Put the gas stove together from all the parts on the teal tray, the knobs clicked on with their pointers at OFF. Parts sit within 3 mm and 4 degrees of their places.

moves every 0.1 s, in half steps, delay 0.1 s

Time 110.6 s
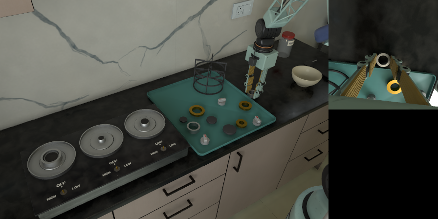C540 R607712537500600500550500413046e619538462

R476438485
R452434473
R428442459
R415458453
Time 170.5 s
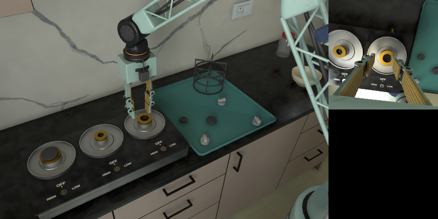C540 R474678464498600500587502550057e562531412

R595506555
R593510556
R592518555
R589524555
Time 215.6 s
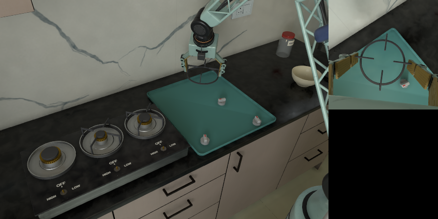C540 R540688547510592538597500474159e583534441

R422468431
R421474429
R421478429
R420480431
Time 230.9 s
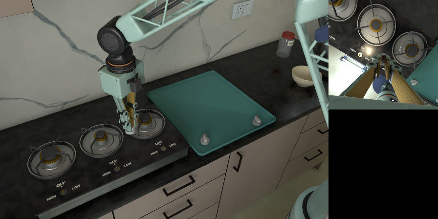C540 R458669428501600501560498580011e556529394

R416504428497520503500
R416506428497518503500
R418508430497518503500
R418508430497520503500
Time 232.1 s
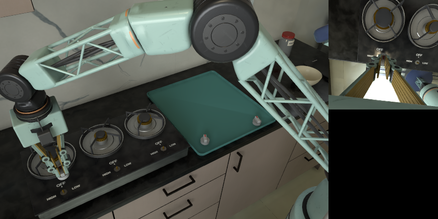C540 R410676386502600501587498550011e522552377

R491524495
R497510500
hold
hold
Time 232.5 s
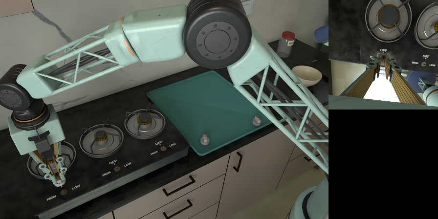C540 R408679385500600500587500550011e519555376

R505514491
R510526482
R508528484
R506522489
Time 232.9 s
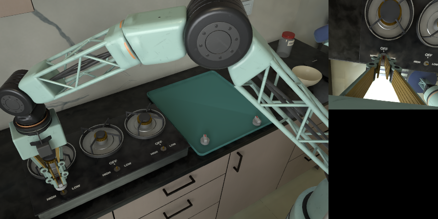C540 R410683382500600500587500550011e519555376

R502520494
R500520497
R500524500
R500526500
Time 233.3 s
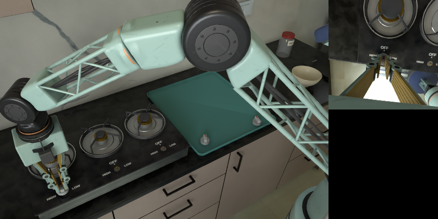C540 R410688381500600500587500550011e518556375

R500526500
R500528500
R500530500
hold
hold
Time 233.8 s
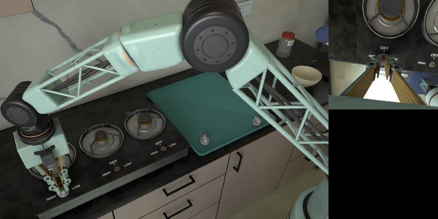C540 R410690381500600500587500550011e517557375

R500522500
R500514500
R500504500
R500498500
R500496500
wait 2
R500498500500500500516
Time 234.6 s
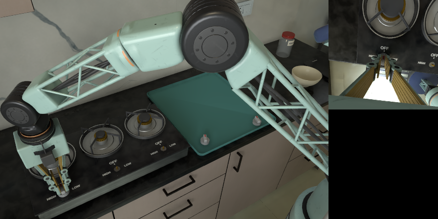C540 R410690381500600500587500550011e518556375

R500500500
hold
hold
hold
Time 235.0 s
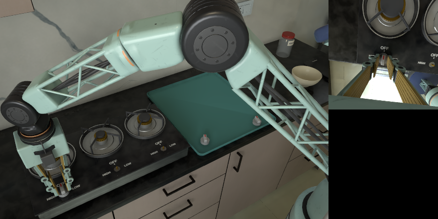C540 R410690381500600500587500550027e518556375

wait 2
R500482500
R506464502
R528450516
R553452533500502500507
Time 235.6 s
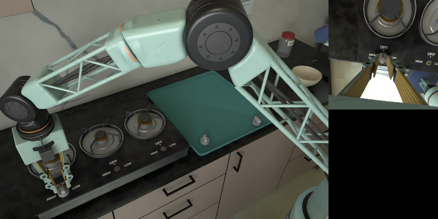C540 R411684381500600500587500550027e519555375

R575466547498508499500
R589486553497514497500
R592500555495514496500
R595504558495512496500
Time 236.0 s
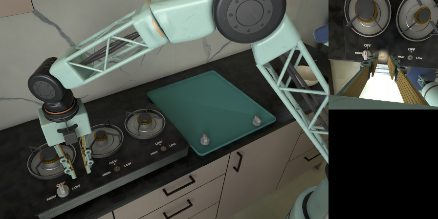C540 R431679393499600498590501543034e536541381

R592506558497512495500
R593506556497512495500
R593506556498510496500
R593506556498510496500
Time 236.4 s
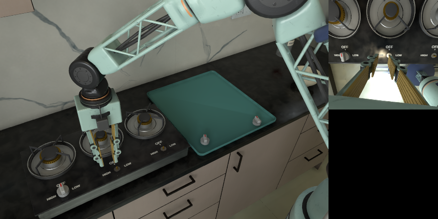C540 R448680404500600495593502536034e545535386

R591506557499512494500
R592506558498512493500
R593506556498510493500
R592506558498510496500
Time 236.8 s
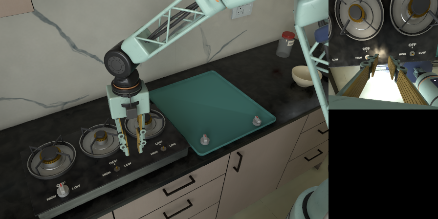C540 R469681416500600493596502528034e558528392

R592506555498510496500
R592506558498510496500
R592506558499512494500
R592506558499512494500
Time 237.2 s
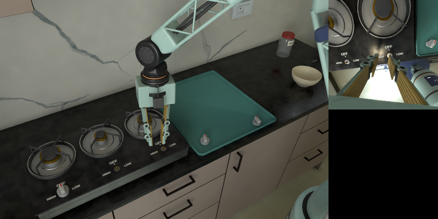C540 R492683430500599490598502518034e573523399

R593506556498510496500
R593508556498510496500
R593506556499510494500
R592510558499512494500
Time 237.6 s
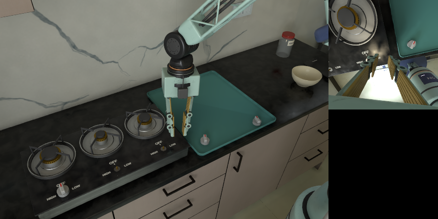C540 R512684442499599487599502510034e583520404

R589516558497514495500
R589522555497516495500
R580538551
R567550542
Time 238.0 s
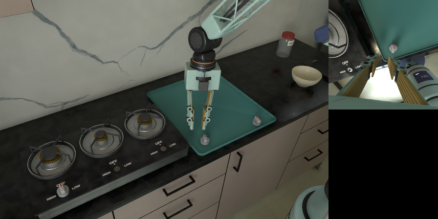C540 R529688453498599484600502500034e589519409

R540552527504500495500
R518544512
R505526504
hold
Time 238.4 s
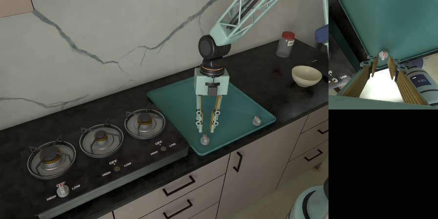C540 R537699458499599484600501500034e588522417

hold
hold
R500508497506500499500
R501516493513500500500
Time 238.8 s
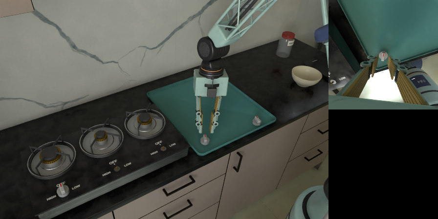C540 R537699458500599486600500500034e587522417

R500522490518500500500
R500524490521500499500
R498530493516500500500
R498534496507500501500
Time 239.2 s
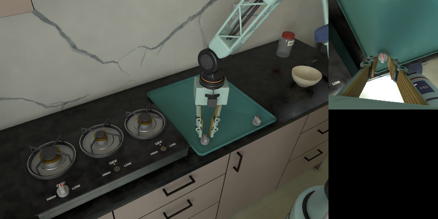C540 R537705456500600499600500500034e585522413

R500530500
R501518498
R500508500
hold
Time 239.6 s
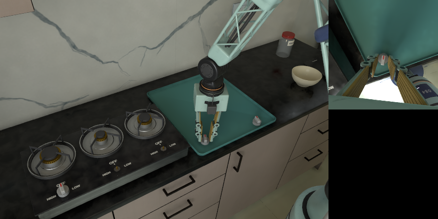C540 R537709456500600500600500500034e582523415

R500500500
R500500500500500500465
R500500500
hold
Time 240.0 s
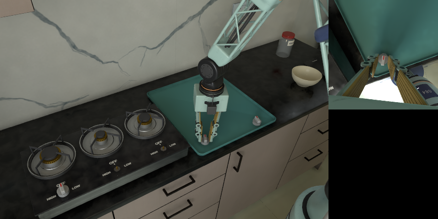C540 R537710456500600500600500500028e582524415

hold
hold
hold
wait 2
R500482500
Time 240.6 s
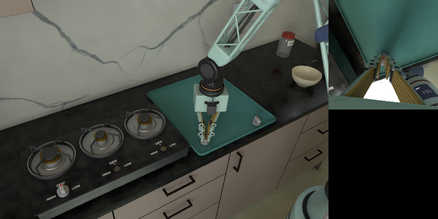C540 R537710456500600500600500500011e582524415

R500460500498500499500
R501430498495500493500
R498414499490500490500
R488402493487500487500
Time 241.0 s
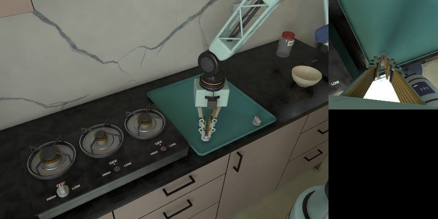C540 R537699456502600498600498500011e589519409

R473404486487500487500
R449426471489492488500
R425452459494484492500
R410478452495482496500
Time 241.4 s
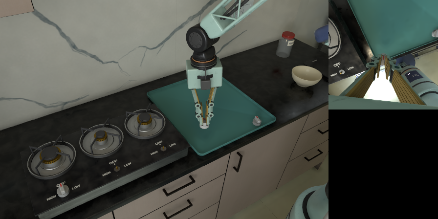C540 R531681452509599492600491503011e590518404

R406494448497484500500
R403504448497484503500
R404502447497484503500
R404502449497484503500
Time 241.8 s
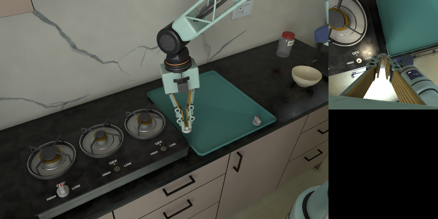C540 R511678441514599493598487516011e579521401

R403502448497484503500
R403502448499484507500
R403502448501484511500
R406502448500484513500
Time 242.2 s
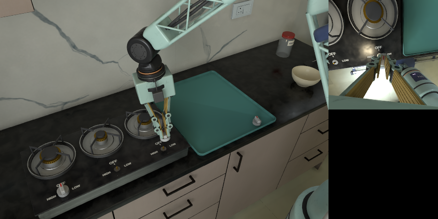C540 R490678430514599495595487528011e566525397

R404502447500484513500
R403502448501484514500
R403502448501482514500
R409502450501482514500
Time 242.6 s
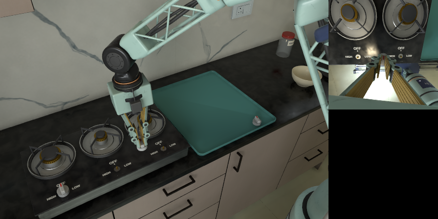C540 R470678419508600498592493539011e557529392

R416504454501482514500
R436508465501488511500
R455508476
R478508489
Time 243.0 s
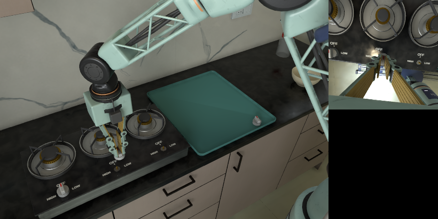C540 R453679410502600501587498550011e549532387

hold
hold
hold
R503512490
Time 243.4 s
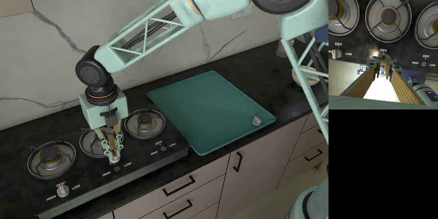C540 R450680408500600500587500550011e548533387

R507526482
R507528482
R506522489
R502518494
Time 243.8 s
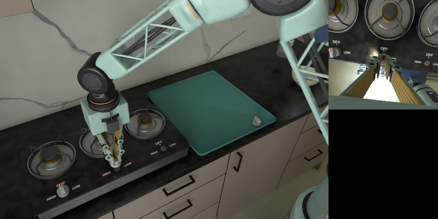C540 R451684406500600501587500550011e547534386

R501522498
R501524498
R500526500
R500526500
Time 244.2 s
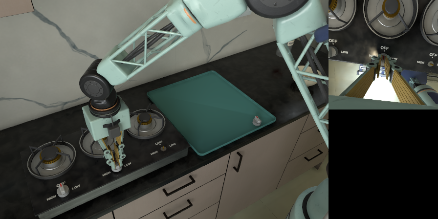C540 R451689405500600500587500550011e545535386

R500528500
R500530500
hold
hold
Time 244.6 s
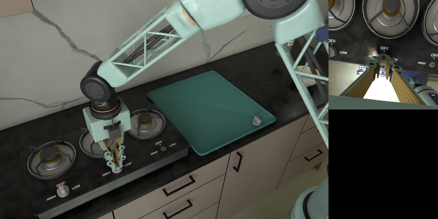C540 R451690405500600500587500550011e544535386

R500522500
R500514500
R500504500
R500498500
R500496500
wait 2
R500498500500500500516
R500500500
hold
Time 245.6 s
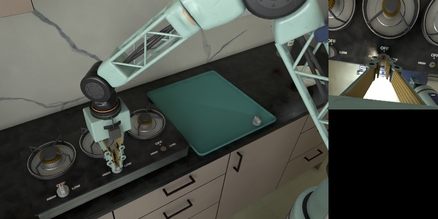C540 R451690405500600500587500550011e545535386

hold
hold
hold
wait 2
R500482500
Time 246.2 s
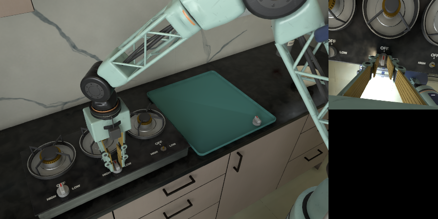C540 R451690405500600500587500550027e545535386

R503464503
R523452519
R545454540500500500507
R565468556498504499500
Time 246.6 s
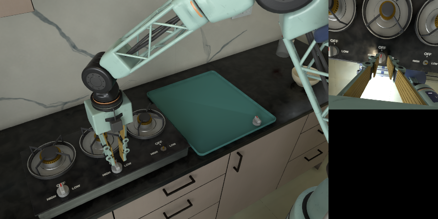C540 R456681409499600500587500550027e552531387

R576488565497508497500
R582504570495510496500
R585504570498508496500
R583508569498506496500
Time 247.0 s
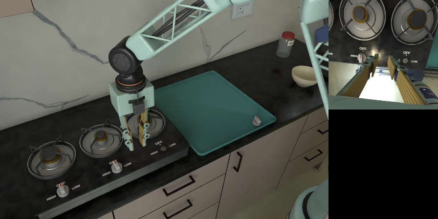C540 R471679422499600497589502545034e561527392

R583508566498506496500
R585508567499508494500
R586510563501508496500
R587510561501506496500
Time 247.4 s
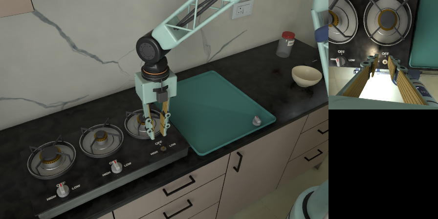C540 R489681436500600495592502540034e571523398

R590508561499506494500
R591508560499506494500
R592510558499506494500
R593508554501508496500
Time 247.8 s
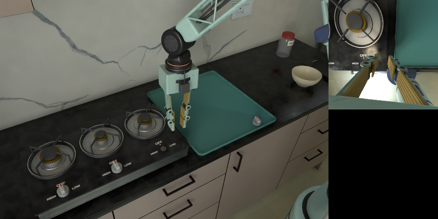C540 R509683449501600493593502536034e580521404

R593510554501508496500
R596508551499506494500
R593510551499506494500
R595510548499506494500
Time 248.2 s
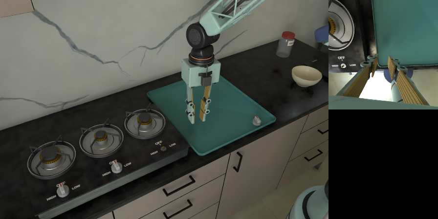C540 R529685461500600491595502531034e589519409

R597508546499506494500
R598508545499506494500
R599510543501506493500
R600510539501506493500
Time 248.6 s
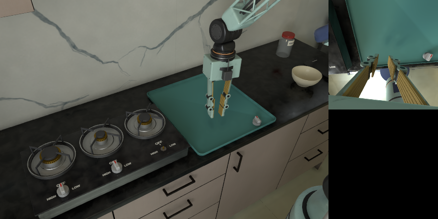C540 R550687470500599488597503526034e598518414

R600510539499506494500
R602508537499506494500
R602510537499508494500
R601510534499508494500
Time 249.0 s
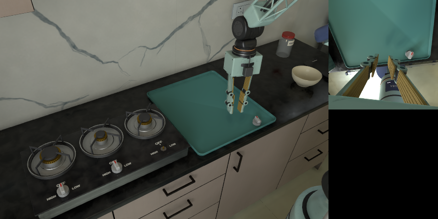C540 R575689479500599486598503520034e609518419

R600514533499508494500
R595522529501506493500
R585532529501504493500
R559538520
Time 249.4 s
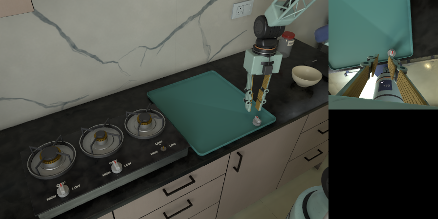C540 R595693486500599485599503515034e617519426

R531536510
R509522502
R502508501
hold
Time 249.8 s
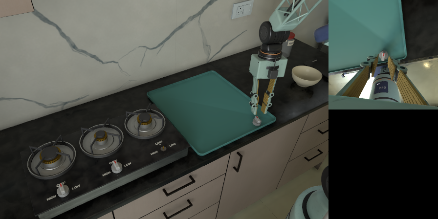C540 R599698487501599485599501515034e617521431

hold
R498516499
R500534497500498500500
R501542496
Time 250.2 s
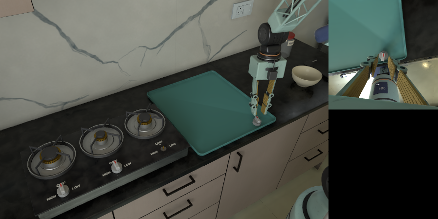C540 R599701487502599485599500515034e616521431

R502538494
R501528496
R500518497
R500508497
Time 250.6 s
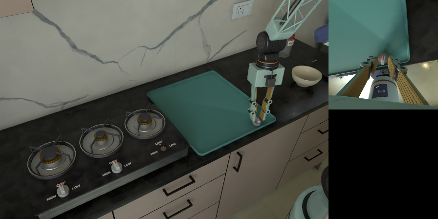C540 R600708486502599485599500516034e614524438

hold
hold
R500500500500500500465
hold
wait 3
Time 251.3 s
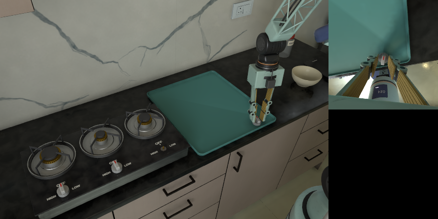C540 R599709486502599485599500516034e614525438

hold
hold
hold
hold
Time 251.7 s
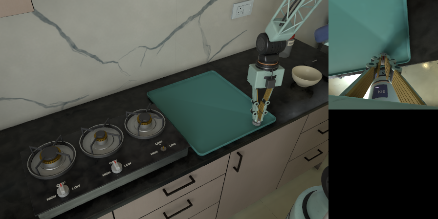C540 R599709486502599485599500516012e614525438

hold
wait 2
R500482500
R494464498
R473450486
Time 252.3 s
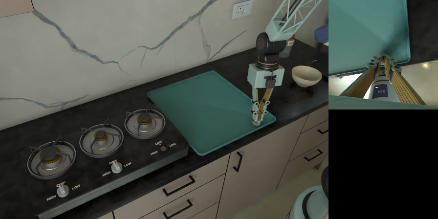C540 R599708486502599485599500516011e615524437

R445446475
R425452462498494499500
R414464457497488500500
R409474456497488503500
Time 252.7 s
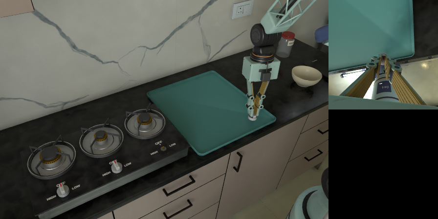C540 R589696481504599486598499518011e612519425

R408476455496490505500
R408478455496490505500
R408480455496492505500
R406480454496492505500
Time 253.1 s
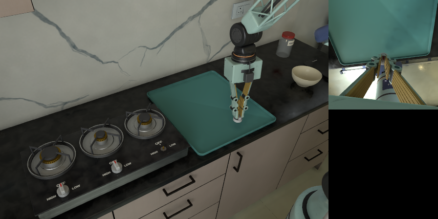C540 R569691471506599487597497526011e604518416

R406478454496492505500
R408478455496492505500
R408480455496492505500
R406480456496492505500
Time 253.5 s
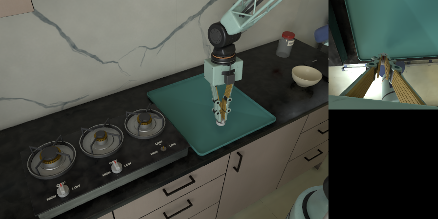C540 R547685460507599488594497533011e595518409

R405478455496490505500
R406478454496490505500
R406480454496492505500
R408480455496492505500
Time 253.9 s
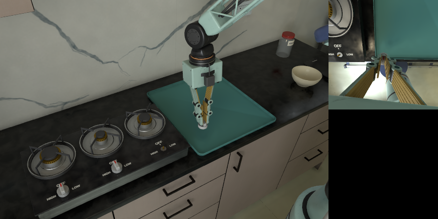C540 R529681451508599488592497539011e589518405

R406480456496492505500
R405482455496490505500
R405486455497490503500
R409496456497492503500
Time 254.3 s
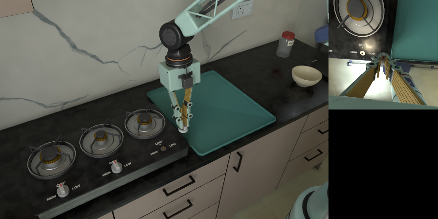C540 R509676441508599488589498545011e580520402

R418506461497492503500
R444520474
R469528487
R488520495
